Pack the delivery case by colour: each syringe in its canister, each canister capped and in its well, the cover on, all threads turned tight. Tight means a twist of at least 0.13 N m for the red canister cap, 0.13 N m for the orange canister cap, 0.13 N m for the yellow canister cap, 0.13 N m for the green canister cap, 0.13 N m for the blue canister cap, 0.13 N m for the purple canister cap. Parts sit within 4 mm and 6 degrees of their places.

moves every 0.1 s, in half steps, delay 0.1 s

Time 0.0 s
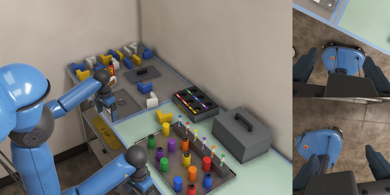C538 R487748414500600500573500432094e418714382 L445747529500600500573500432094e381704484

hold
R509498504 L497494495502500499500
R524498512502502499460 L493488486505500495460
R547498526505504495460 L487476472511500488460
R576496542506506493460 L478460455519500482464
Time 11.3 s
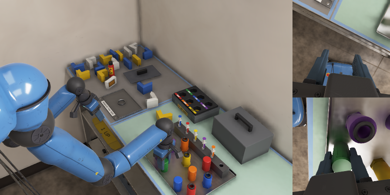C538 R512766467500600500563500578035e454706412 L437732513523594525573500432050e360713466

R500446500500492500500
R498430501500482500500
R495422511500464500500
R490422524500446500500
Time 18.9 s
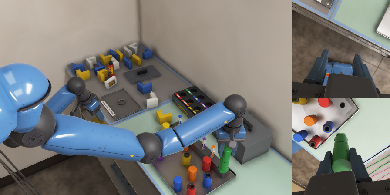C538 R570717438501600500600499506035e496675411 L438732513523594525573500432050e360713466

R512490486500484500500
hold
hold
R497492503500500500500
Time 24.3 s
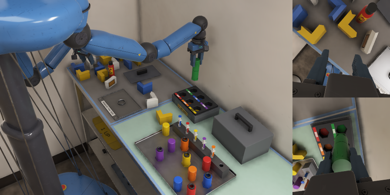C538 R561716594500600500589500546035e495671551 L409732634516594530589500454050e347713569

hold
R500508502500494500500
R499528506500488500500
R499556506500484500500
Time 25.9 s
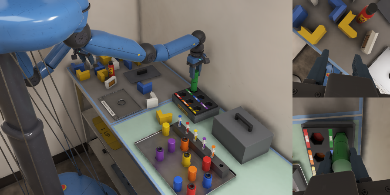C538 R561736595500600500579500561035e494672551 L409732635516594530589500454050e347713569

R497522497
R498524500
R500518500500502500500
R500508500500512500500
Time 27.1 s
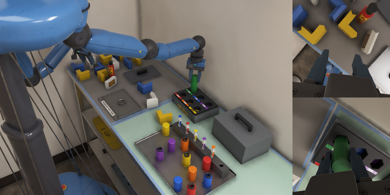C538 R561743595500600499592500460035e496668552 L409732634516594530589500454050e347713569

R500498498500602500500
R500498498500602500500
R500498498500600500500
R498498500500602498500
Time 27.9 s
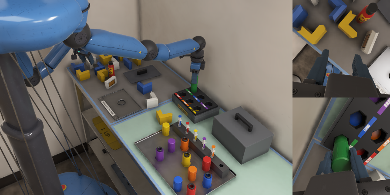C538 R561743595499600500462500408035e496669552 L409732634516594530589500454050e347713569

R498496500500588500500
R498496500500566500500
R499496498500542500500
R499496498500524500500
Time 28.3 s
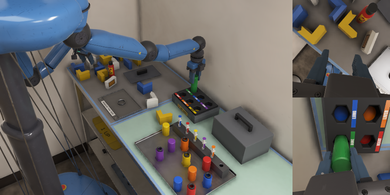C538 R561743595499600500419500441036e496670551 L409732634516594530589500454050e347713569

hold
hold
hold
R500498498500488500500
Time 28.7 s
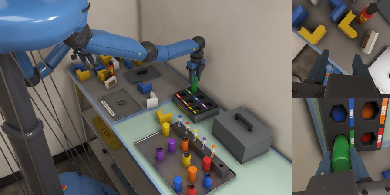C538 R561743595500600501416500446036e495670551 L409732635516594530589500454050e347713569

R500502498500476500514
R500502498500480500500
hold
hold
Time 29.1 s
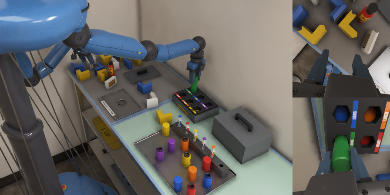C538 R561743595499600501423500436036e496669551 L409732634516594530589500454050e346713569

R500500500
hold
hold
hold
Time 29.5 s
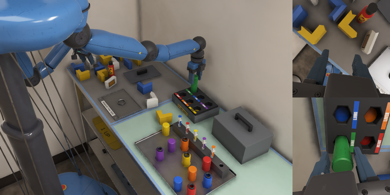C538 R562744595499600501423500436050e496669551 L409732634516594530589500454050e347713569

R498498500
R500484500
R500468500
R500446500
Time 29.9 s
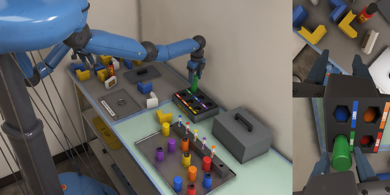C538 R561741595499600501423500436050e496670551 L409732634516594530589500454050e347713569

R497430495499496498488
R490442475497482497500
R480468449493466494500
R471496420492452492500
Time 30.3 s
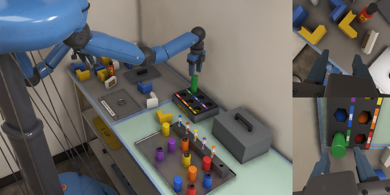C538 R560729591502600499430501429050e493675549 L409732634516594530589500454050e347713569

R462516397490440489500
R461526387491436487500
R459528386493436486500
R458528388496436484500
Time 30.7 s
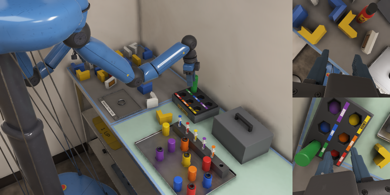C538 R552732569512599497467501405038e480695537 L409732634516594530589500454050e347713569

R458528388496434484500
R458528390498434485500
R459528393500436484500
R462526399502440484500
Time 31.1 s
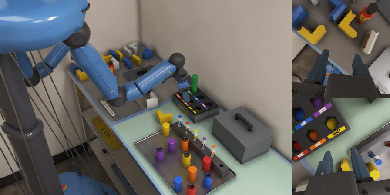C538 R543738545525597505517501401038e461709520 L409732634516594530589500454050e347713569

R466522409503446488500
R474516433502460492500
R483510461501476494500
R494506484500488498500
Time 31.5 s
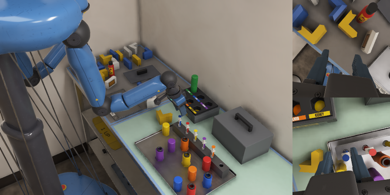C538 R536742529529594516549500413038e445714510 L409732634516594530589500454050e347713569

R499502496
hold
hold
hold
hold
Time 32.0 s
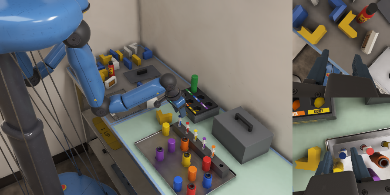C538 R536743526529594518553500415038e444714509 L409732634516594530589500454050e347713569

R500500500
R502502500
hold
hold
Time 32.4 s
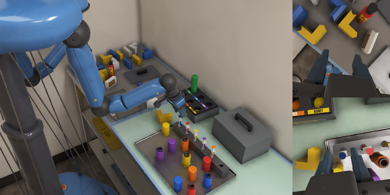C538 R536743526529594518553500415038e444714509 L409732634516594530589500454050e347713569

hold
R499510498
R499524498500500498500
R498542500
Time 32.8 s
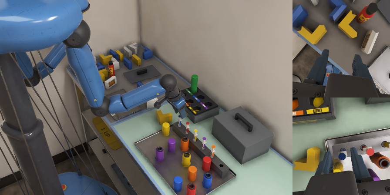C538 R536744526529594518553500415038e443714509 L409732634516594530589500454050e347713569

R498552500500500500479
R498544500
R500528500
R500512500
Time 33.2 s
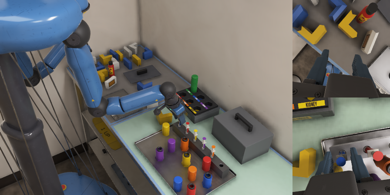C538 R536754526529594518553500415029e440714509 L409732634516594530589500454050e347713569

hold
hold
R500502500
R500502500500500500495
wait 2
R500484500
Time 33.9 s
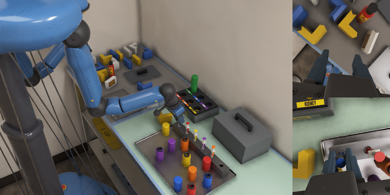C538 R536755526530594518553500415020e440714509 L409732634516594530589500454050e347713569

R500464500
R502440500
R501424496
R499426473500492498500
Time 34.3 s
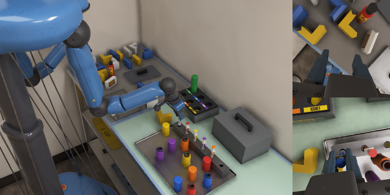C538 R536745526530594518553500415020e442714509 L409732634516594530589500454050e347713569

R497438446500484498500
R499460423499480498500
R499482413499476496500
R501494405499472496500
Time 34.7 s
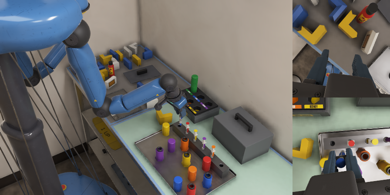C538 R535734513529593522563498423020e446713507 L409732634516594530589500454050e347713569

R503498400497472495500
R509500391497468497500
R518500383494464499500
R527500379494464499500
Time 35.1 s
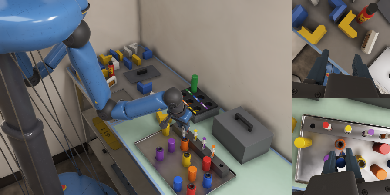C538 R537733490526593527580496440020e452712501 L409732634516594530589500454050e347713569

R539500380496464499500
R550498385498464501500
R557498391497464505500
R555502405497468505500
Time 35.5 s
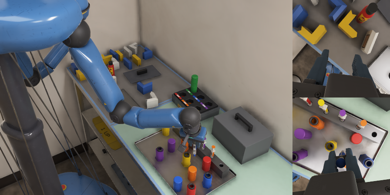C538 R546733464517593532593495464020e468704486 L409732634516594530589500453050e347713569

R552504416499472504500
R539512438499480504500
R524518463500488502500
R513518483500494502500
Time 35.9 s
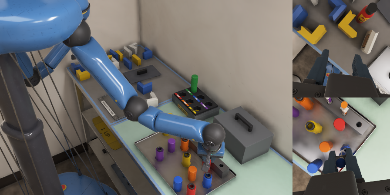C538 R556735447507593535598499483020e484687472 L409732634516594530589500453050e347713569

hold
hold
hold
hold
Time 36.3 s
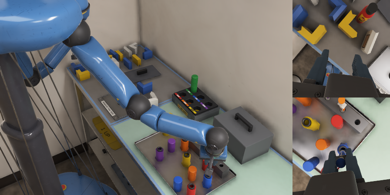C538 R557737446506594535599500484020e487684470 L409732634516594530589500454050e346713569

hold
R500512502
R500524502498500500500
R500534502
R502540500
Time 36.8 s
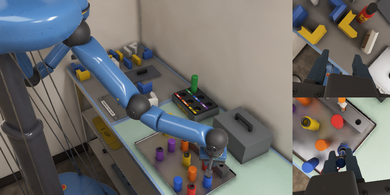C538 R557740446506594534599500484020e487684470 L409732634516594530589500454050e347713569

R502548500
R500552500
R498542500
R499526498500500500518
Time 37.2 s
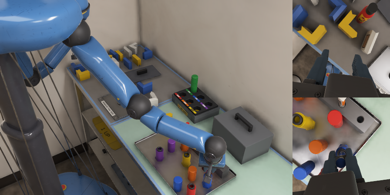C538 R557750447506594534599500484020e488683470 L409732634516594530589500454050e347713569

R500512498
hold
hold
hold
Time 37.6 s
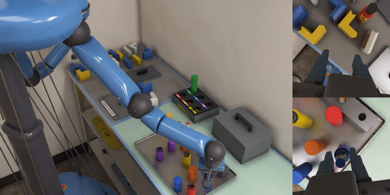C538 R557754446506594534599500484038e488682469 L409732634516594530589500454050e347713569

hold
hold
hold
R500496502
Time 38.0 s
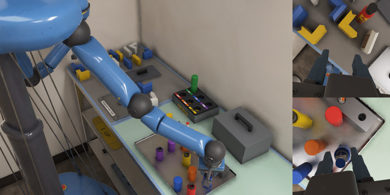C538 R557754446506594534599500484038e488682469 L409732634516594530589500454050e347713569

R500484500
R500468500500500500512
R498450500498498500500
R494440500496494499500
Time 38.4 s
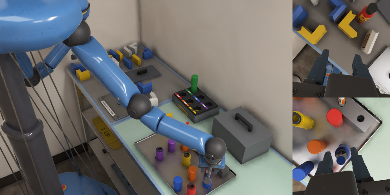C538 R557749446506594534599499485038e488683470 L409732634516594530589500454050e347713569

R468452496489482501500
R438474490481470503500
R410508487473460501500
R396534486469454498500
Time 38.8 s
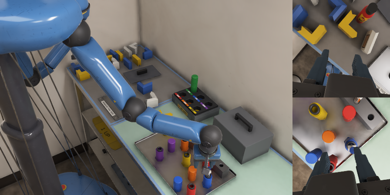C538 R548741445501597523600499501050e482690474 L409732634516594530589500454050e347713569

R399548484470454496500
R413552486474460496500
R442546491482472497500
R472534495490486499500
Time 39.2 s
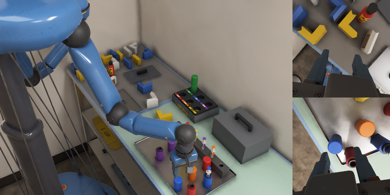C538 R527751442500600503595499532050e465705484 L409732634516594530589500454050e347713569

R490518498
R498506500500498500500
hold
R500500500
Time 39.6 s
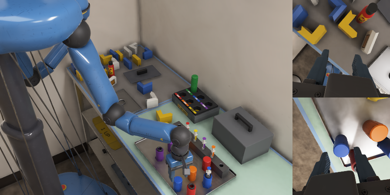C538 R525754441500600500593500537050e460707487 L409732634516594530589500454050e347713569

R500500500
R500510500
R500524500500502500500
R500542500
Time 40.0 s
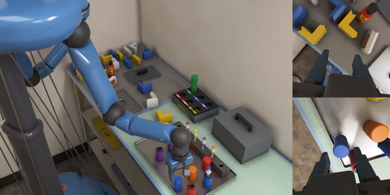C538 R525756441500600500593500536050e461707487 L409732634516594530589500454050e347713569

R500552500500500500476
R500544502
R500528500
R498512500
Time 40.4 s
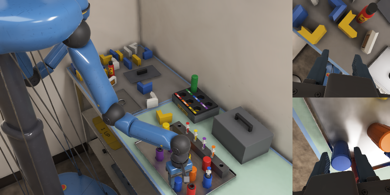C538 R526766442500600500593500536050e460707487 L409732634516594530589500454050e347713569

hold
hold
hold
hold
R500480500
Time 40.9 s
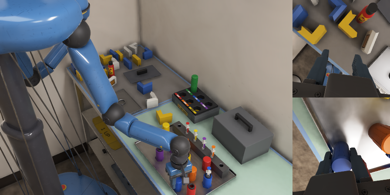C538 R525766441500600500593500536036e460707487 L409732634516594530589500454050e347713569

R502460500
R506436500500496500500
R516418502500492500500
R542408505500480500500
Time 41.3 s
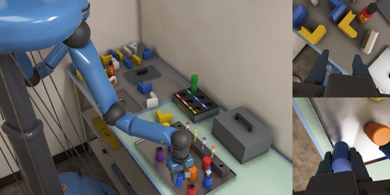C538 R526756441500600500593500538036e460707487 L409732634516594530589500454050e347713569

R568406507500468500500
R574422509500464500500
R572444508500466500500
R582456509500462500500
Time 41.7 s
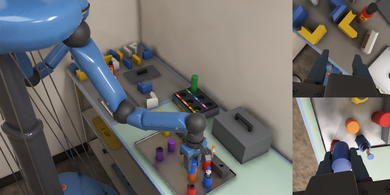C538 R538740443500600500583500555036e472701483 L409732634516594530589500454050e347713569

R586466510500460500500
R564492508500470498500
R534516505500482498500
R510516501
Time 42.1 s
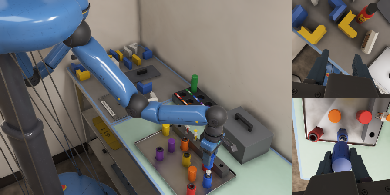C538 R556734445500600500564500577036e485690480 L409732634516594530589500454050e347713569

hold
R498498500
hold
R500500502
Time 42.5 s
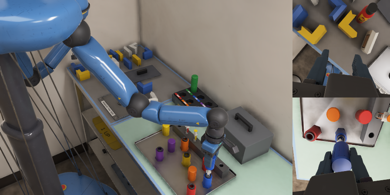C538 R557736445500600500563500578036e486690480 L409732634516594530589500454050e347713569

R500510502498500500500
R498522501
R498536500
R498544500500500498500
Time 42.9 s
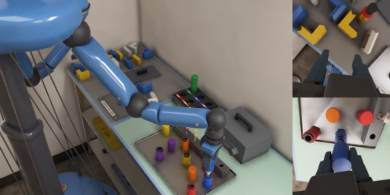C538 R557739445500600499563500578036e485691481 L409732634516594530589500454050e347713569

R500540500
R500532500
R500524500
R498520500500502500500
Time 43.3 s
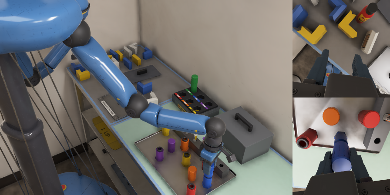C538 R557748445501600500563500578036e485691481 L409732634516594530589500454050e347713569

R498510500500514500500
R498504501500532500500
R498504501500558500500
R500504502500584500500
